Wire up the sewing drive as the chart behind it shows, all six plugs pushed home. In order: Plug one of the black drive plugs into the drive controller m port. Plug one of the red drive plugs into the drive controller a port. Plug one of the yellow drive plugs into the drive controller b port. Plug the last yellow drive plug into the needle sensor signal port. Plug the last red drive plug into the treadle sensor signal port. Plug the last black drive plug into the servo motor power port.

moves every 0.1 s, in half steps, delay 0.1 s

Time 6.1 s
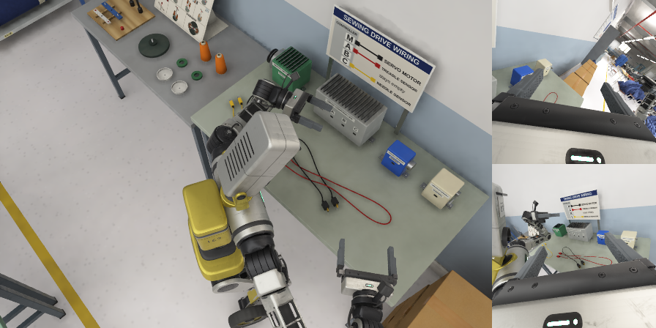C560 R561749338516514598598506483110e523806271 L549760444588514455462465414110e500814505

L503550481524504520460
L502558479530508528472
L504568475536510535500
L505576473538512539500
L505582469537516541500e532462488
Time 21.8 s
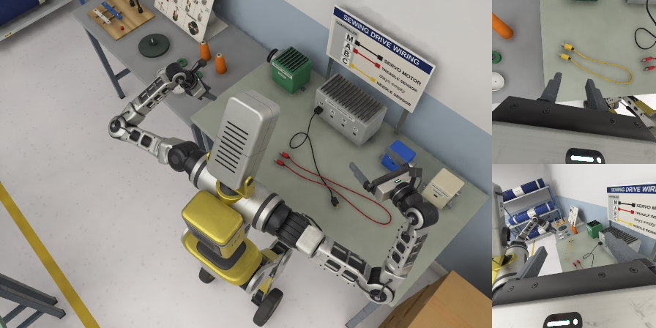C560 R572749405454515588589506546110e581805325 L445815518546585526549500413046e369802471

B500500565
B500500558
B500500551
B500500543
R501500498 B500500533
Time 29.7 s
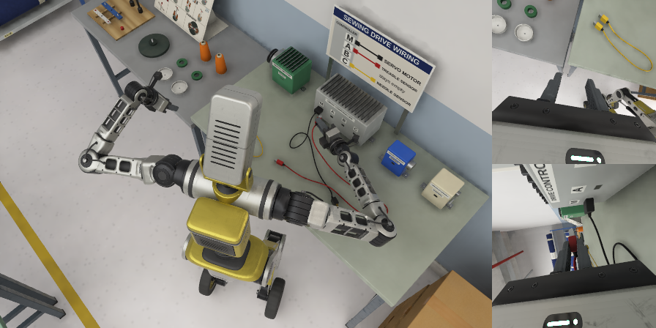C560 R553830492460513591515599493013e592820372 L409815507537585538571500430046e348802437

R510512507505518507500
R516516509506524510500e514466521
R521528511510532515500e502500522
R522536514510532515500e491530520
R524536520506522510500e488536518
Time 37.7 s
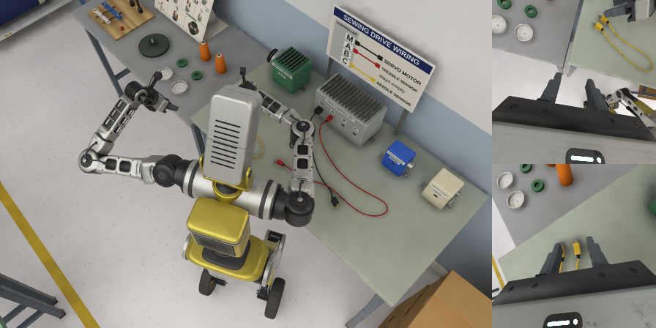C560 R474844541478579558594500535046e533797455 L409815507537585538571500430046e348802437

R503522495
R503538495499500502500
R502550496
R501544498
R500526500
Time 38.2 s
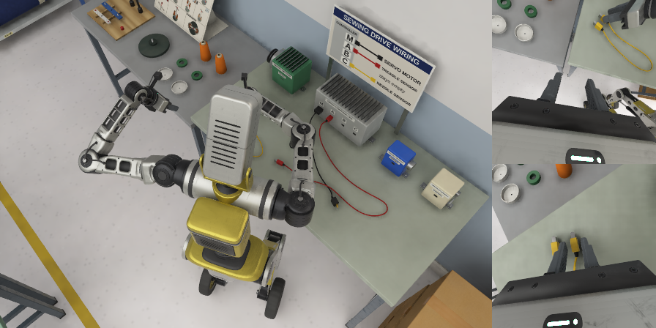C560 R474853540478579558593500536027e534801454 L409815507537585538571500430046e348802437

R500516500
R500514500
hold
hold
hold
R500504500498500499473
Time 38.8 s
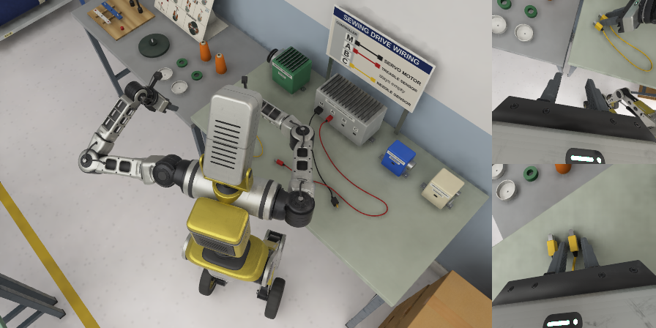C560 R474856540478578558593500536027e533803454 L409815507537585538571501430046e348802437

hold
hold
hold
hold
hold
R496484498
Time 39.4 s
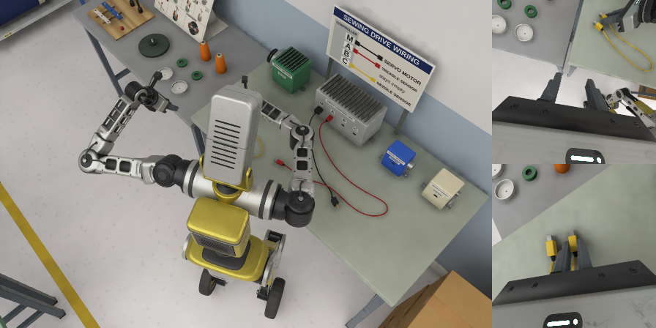C560 R475856540478579558594500535013e533803454 L409815507537585538571500430046e348802437

R500462496500500504500
R514438491507502517500
R526428485514504533500
R540426476518504546500
R550430466521504554500
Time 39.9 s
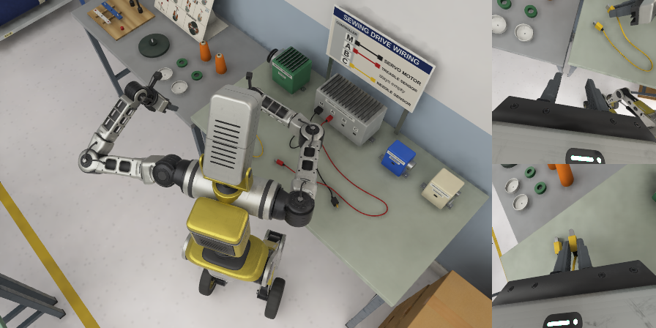C560 R477845538470572562593510534013e544800452 L409815507537585538571500430046e348802437

R562440456520506559500
R572450450518506560500
R581464444515506560500e597552400
R587474440514506562500
R593484437511506563500
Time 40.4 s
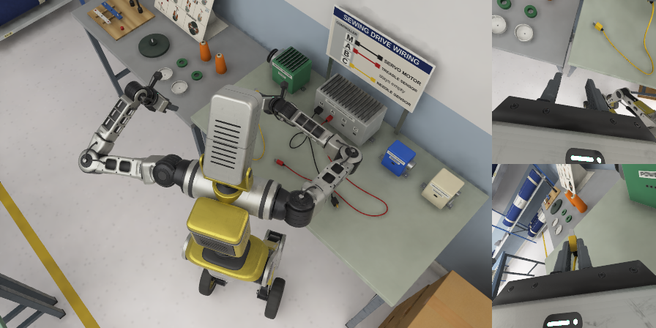C560 R495830526444537574579552534013e574811432 L409815507537585538571500430046e348802437

R597490434508506561500
R601496432504510556500
R602498433501512553500e549466410
R601502432497514548500e537474411
R602502430491516545500e529476409
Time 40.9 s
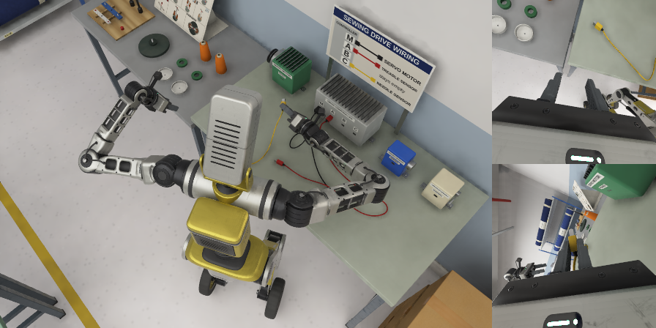C560 R522827508440500580544584533013e592810405 L409815507537585538571500430046e348802437

R603502431490518540500e522478405
R605506432487522536500
R605508432486526531500
R605510432485530528500
R607516433485532524500
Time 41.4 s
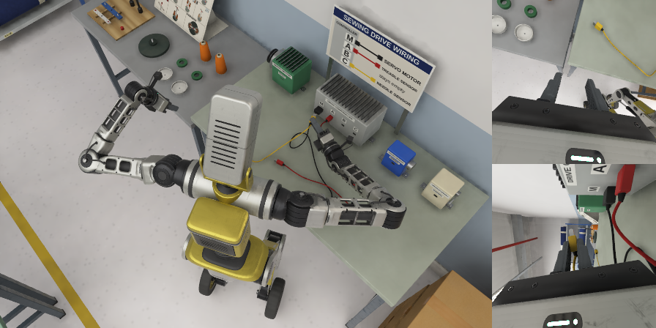C560 R550827490459491591516597517013e597803379 L409815507537585538571500430046e348802437

R607526437482534520500
R593540450484534516500
R576550468489530512500
R557548492494520506500
R539536508496508503500
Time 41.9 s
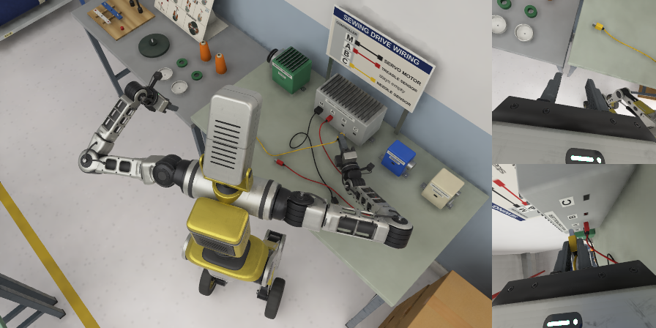C560 R575835475489499599500600501013e596795363 L409815507537585538571500430046e348802437

R523522512
R515510510
hold
R501500503
hold
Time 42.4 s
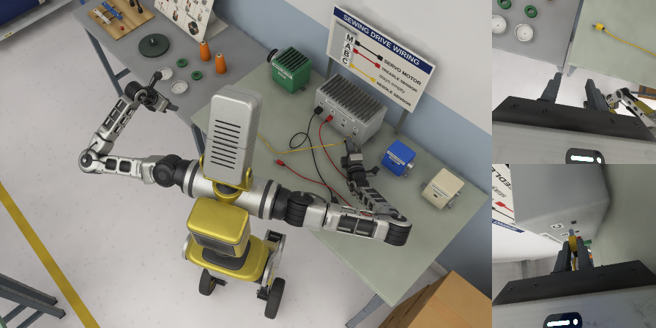C560 R582841477492500600499600500013e597798365 L409815507537585538571500430046e348802437

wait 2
R502502501
R505506503501502498500
R506508506
R506508506
R507508504
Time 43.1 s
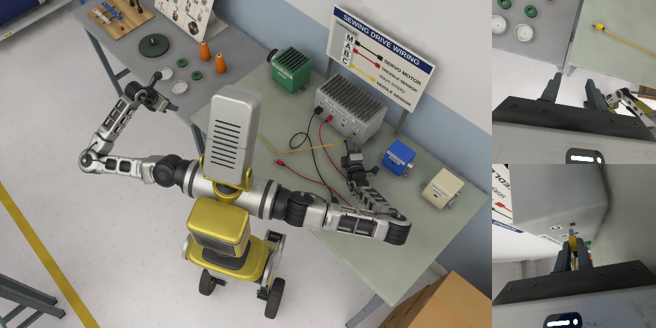C560 R583842478493500600500600500013e597799366 L409815507537585538571500430046e348802437

R506504506
R508502507
R510500507
R510498507
R509498509
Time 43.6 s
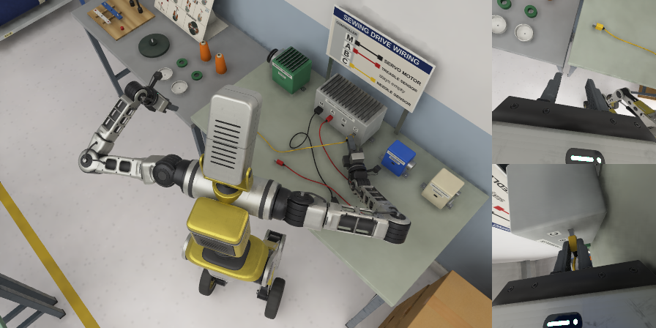C560 R585843480493500600500600500013e597800368 L409815507537585538571500430046e348802437

R510500510
R510500510
R512500511
R514500512500502500500
R516500513
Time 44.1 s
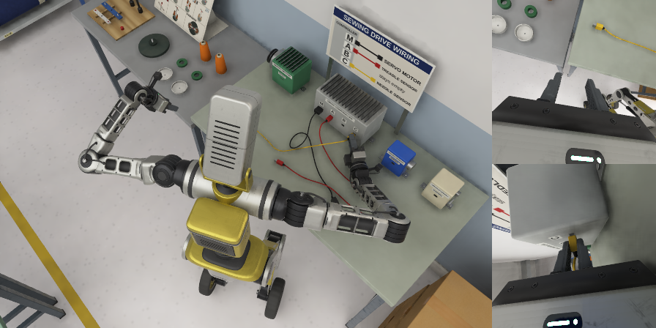C560 R586843481492500600500600500013e597800369 L409815506537585538571500430046e348802437

R516500513
R518500517
R501502503500500500500
R502502501500504500500
hold
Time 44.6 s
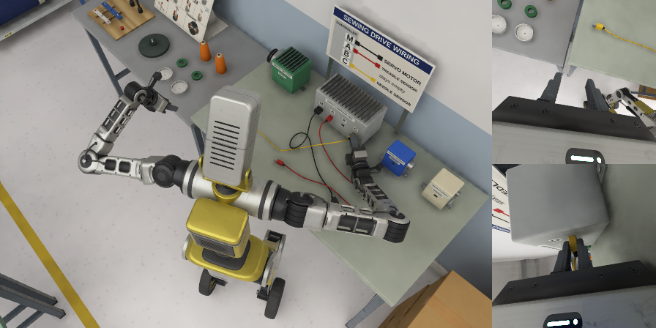C560 R587843481491500600500600500013e597800369 L409815506537585538571500430046e348802437

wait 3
R503500504
R502500501
R498500499
hold
hold
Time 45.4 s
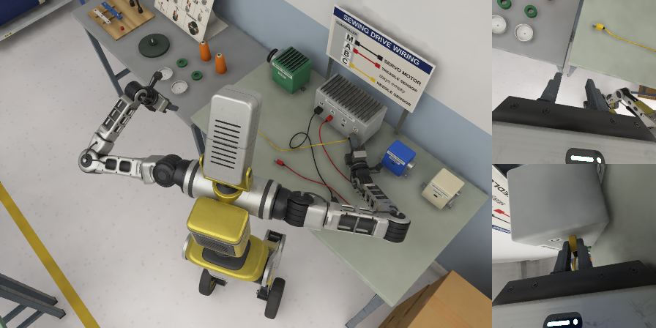C560 R587843482493500600500600500013e597800369 L409815507537585538571500430046e348802437

R498500499500500500533
R500500500
hold
hold
R501500498
R500498487
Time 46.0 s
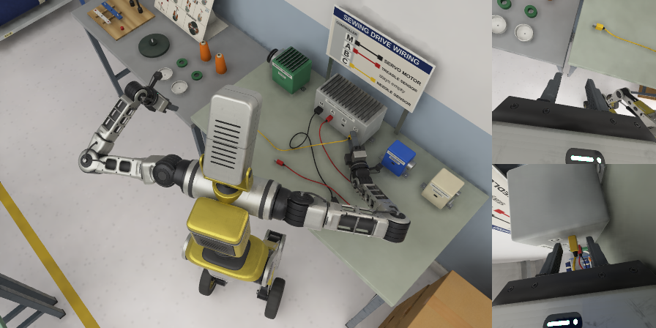C560 R587843481493500600500600500046e597800369 L409815507537585538571500430046e348802437

R499496472
R494484451
R487466441500496496500
R461442458499484481500
R431428488497472467500
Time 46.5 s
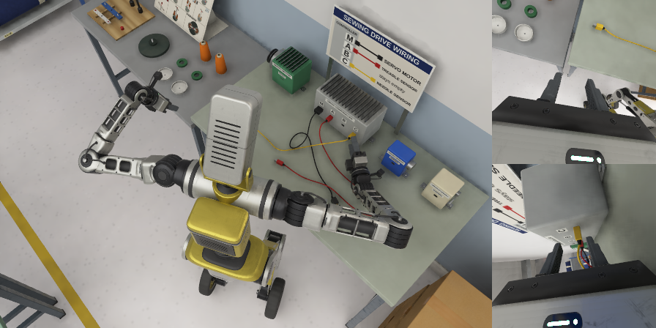C560 R585839472492500600502600500046e596794361 L409815507537585538571500430046e348802437

R408444523499466461500
R395466548500464459500
R390484561500464457500
R391492564500468457500
R392496565501470460500
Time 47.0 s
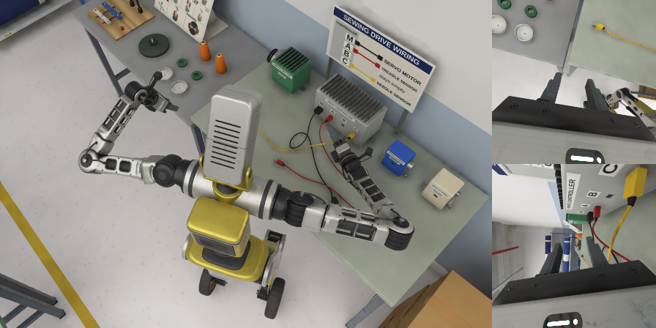C560 R561827478464509593536593505046e596794363 L409815507537585538571500430046e348802437

R395498564501472460500
R397502565501476460500
R395502564501478460500
R397502565500480459500e485506619
R398504563500482459500
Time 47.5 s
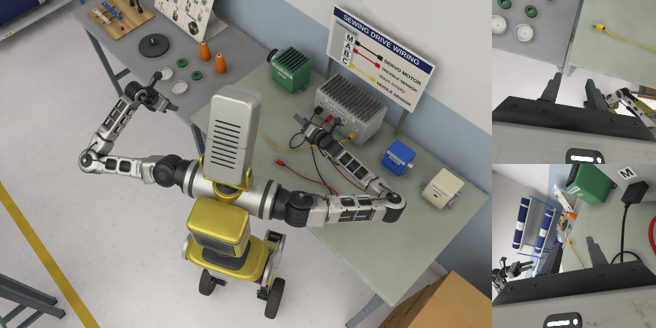C560 R532827496449525582566573519046e597803390 L409815507537585538571501430046e348802437

R398504563499484461500
R400506564498486462500e450486623
R400506562498488462500e433476623
R400508562498490462500e421470616
R400512562495492463500e406464611
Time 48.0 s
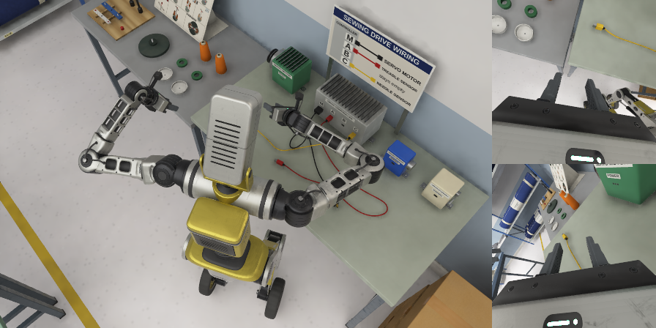C560 R504828513450545574585544530046e584800424 L409815507537585538571501430046e348802437

R400518562494494465500e394468600
R403526561492496464500e383472587
R407532559492496464500e371474575
R418538551492496468500e377482556
R432544541494498474500
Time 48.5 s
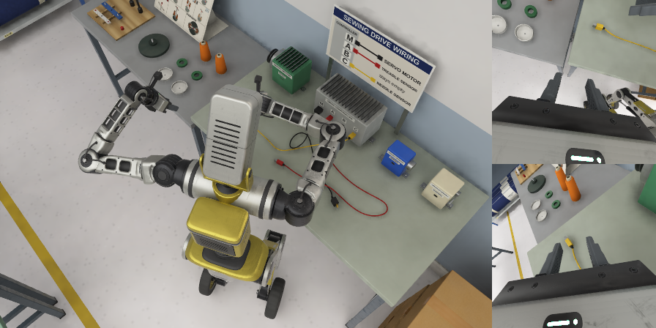C560 R477833530465564569593514534046e554791449 L409815507537585538571501430046e348802437

R453544529494498481500
R470540518495498488500
R484528512497500494500
R492518507
hold
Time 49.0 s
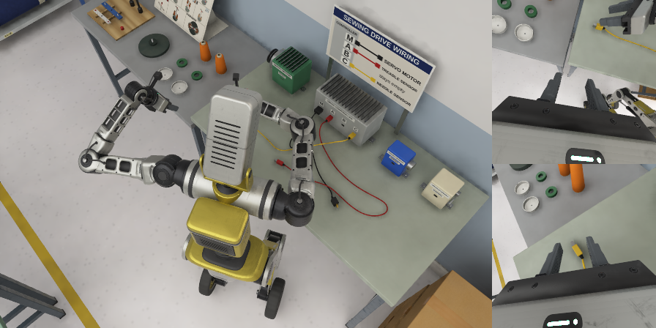C560 R465843537475572565593500536046e533793455 L409815507537585538571501430046e348802437

R500504500
hold
hold
hold
R504506497498494499481
R505512496496484498500
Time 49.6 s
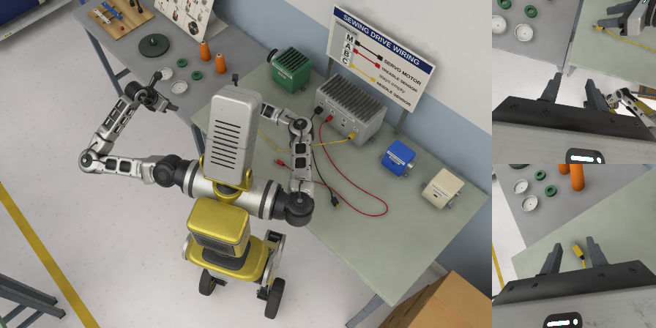C560 R464845537475572565593500536046e532793455 L409815507537585538571500430046e348802437

R505518496493470496500
R503522495492460493500
R504528497492454493500
R503530499491456495500
R500532500495472497500
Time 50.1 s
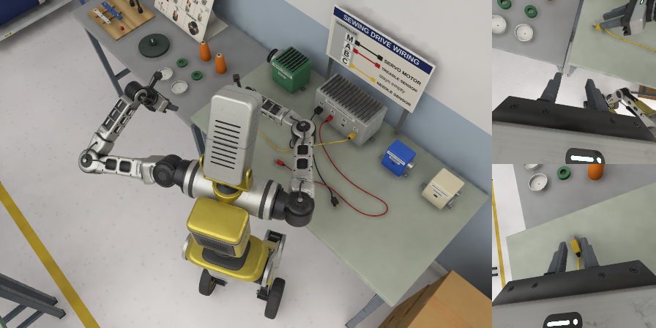C560 R465850536461577551579499561027e534798455 L409815507537585538571500430046e348802437

R498528499
R498522499
R500516500
hold
hold
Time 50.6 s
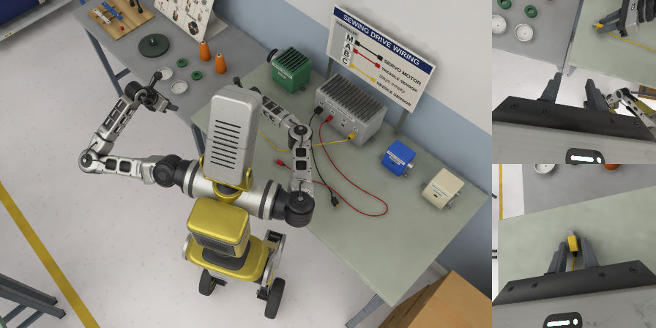C560 R465856536456579544571500570027e531803454 L409815507537585538571500430046e348802437

R500504500498500499473
hold
hold
R500504500500500500500
hold
hold
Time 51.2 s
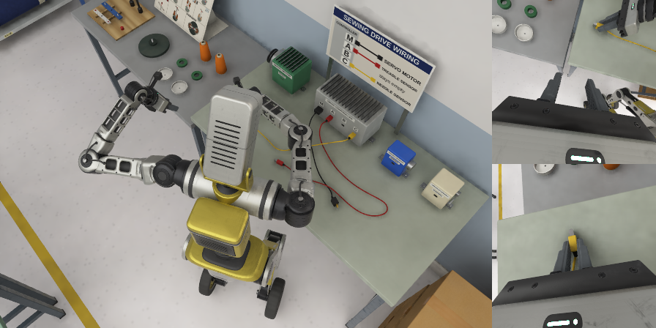C560 R465856536457579544571500570013e531803454 L409815507537585538571500430046e348802437

R501484498
R506460494
R521434486501498503500
R537422474502494505500
R559420459501490507500
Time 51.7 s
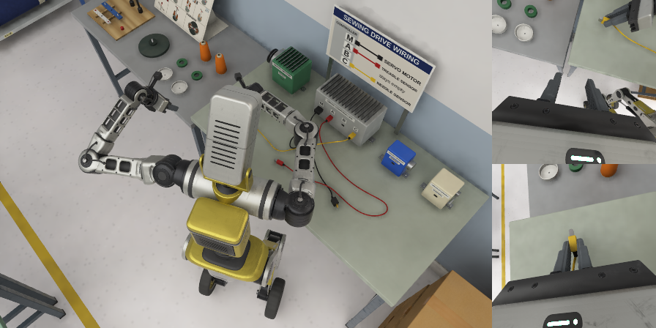C560 R469846534455578544570500571013e536798454 L409815507537585538571500430046e348802437

R574428447500490509500
R586442437499490511500
R593456432498492512500
R596468431497494514500
R597478430495496513500
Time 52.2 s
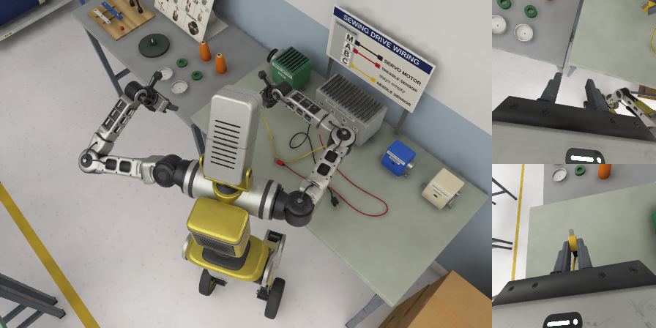C560 R491830519445573540565506576013e565793444 L409815507537585538571500430046e348802437

R598486428494500515500
R600490429494502519500
R600494429493506521500e570520395
R600498429492510523500e561516387
R598500428493514526500e550512386
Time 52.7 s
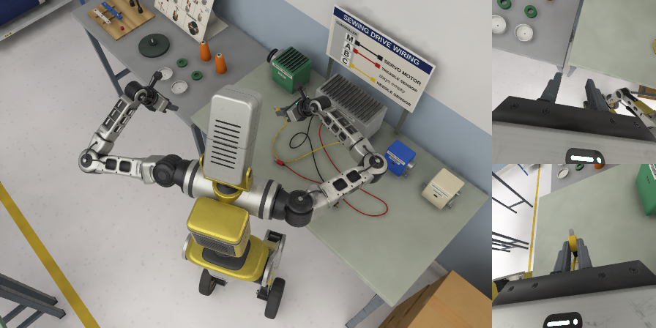C560 R517827500435565539565521573013e588797419 L409815507537585538571500430046e348802437

R598500428492516527500
R600500429493520530500
R600500429493524535500
R599502431492530536500
R597502430491532538500
